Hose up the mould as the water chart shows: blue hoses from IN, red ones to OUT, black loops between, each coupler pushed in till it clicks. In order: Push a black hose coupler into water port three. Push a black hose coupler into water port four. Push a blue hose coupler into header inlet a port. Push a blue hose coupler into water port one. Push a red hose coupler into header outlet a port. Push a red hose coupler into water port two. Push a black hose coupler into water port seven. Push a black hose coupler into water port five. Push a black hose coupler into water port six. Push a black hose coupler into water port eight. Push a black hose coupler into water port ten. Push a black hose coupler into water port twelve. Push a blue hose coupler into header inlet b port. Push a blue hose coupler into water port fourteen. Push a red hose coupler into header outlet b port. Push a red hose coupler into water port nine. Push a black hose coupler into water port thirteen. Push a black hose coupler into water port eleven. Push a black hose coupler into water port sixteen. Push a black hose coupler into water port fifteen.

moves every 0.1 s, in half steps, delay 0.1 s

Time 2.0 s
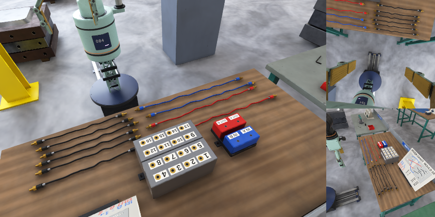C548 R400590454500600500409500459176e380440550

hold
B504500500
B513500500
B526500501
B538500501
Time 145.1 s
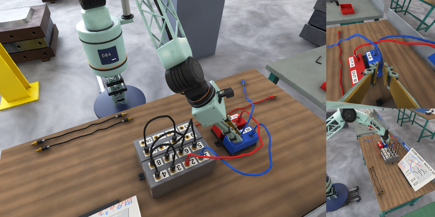C548 R564653355561579493489500401016e464514440

hold
R500508500
R500500502
hold
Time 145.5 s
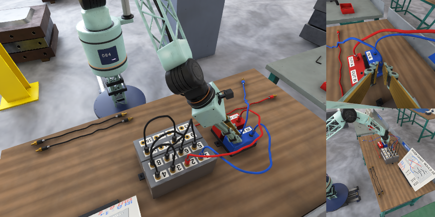C548 R564654355560580493489500401016e465514440

R500498500
hold
hold
hold
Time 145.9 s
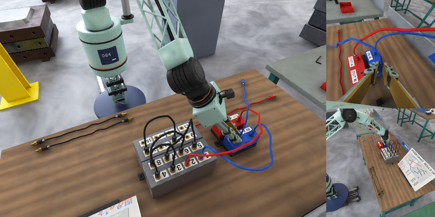C548 R564654355559580493489500401016e465514440

R500500500500500500510
R500500500500500500500
hold
hold
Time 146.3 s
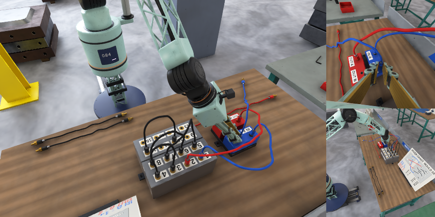C548 R564654355559580493489500401023e465514441

R500500500
R496494502
R490486503
R485476509500504504500
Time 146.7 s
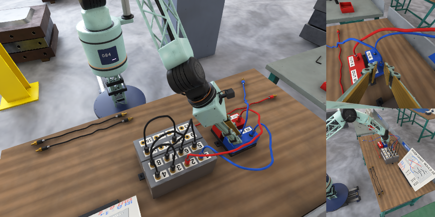C548 R563653355559580493489500401026e464512441

R483470517501506508503
R486470529503510512500
R491480537505516518500
R503490546504520522500
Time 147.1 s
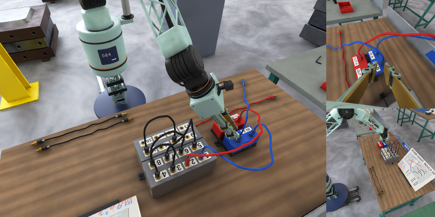C548 R560647360554583491483500402029e464503448

R508496549504520524500
R508498549506520525500
R508498549508520525500
R510498551508522525500
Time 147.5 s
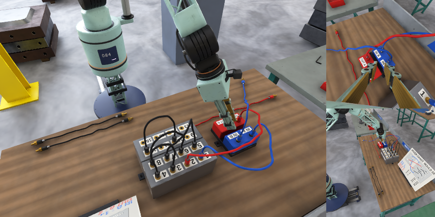C548 R561646370540591487468500405029e472498457

R510498555510524527500
R512498561512526529500
R513498569516530531500
R516498581519534536500
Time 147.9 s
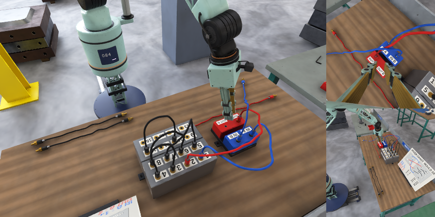C548 R563645380524597489454501411029e478497463

R515498593525540538500
R521498602531544538500
R526500604535548537500
R536504605538552531500
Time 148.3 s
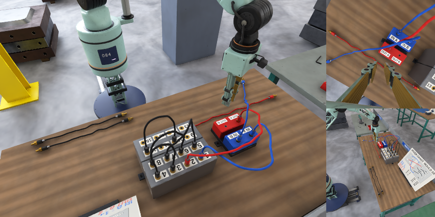C548 R567644402495600506427500432029e495509469

R542508603538554525500
R551512596539558519500
R559516593541560515500
R564520585545558509500
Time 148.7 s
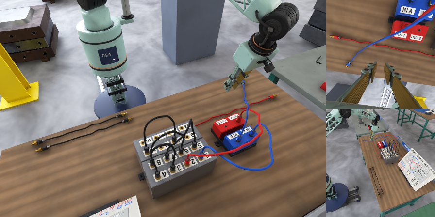C548 R577645424488593533406499467029e504527466

R566524577548556504500
R569530569552552500500
R572534563557550494500
R568542551551544490500
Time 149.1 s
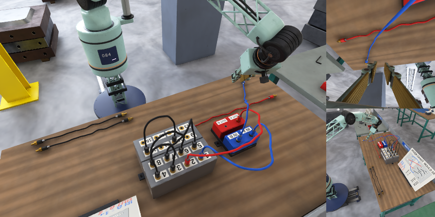C548 R592650440502578563400498505029e507546459

R557544540543538489500
R542542529531526490500
R527544516519516491500
R516534507
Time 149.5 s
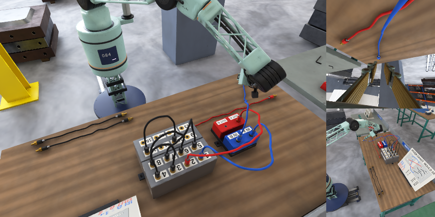C548 R603660448520560577403499526029e507560455

R508524501
R502512500
R500506500
R500500500500502500500
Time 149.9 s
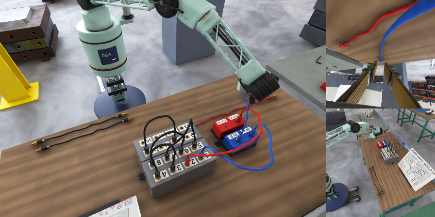C548 R604664448523558578404500528029e507563454

hold
hold
R503506508
R505512520
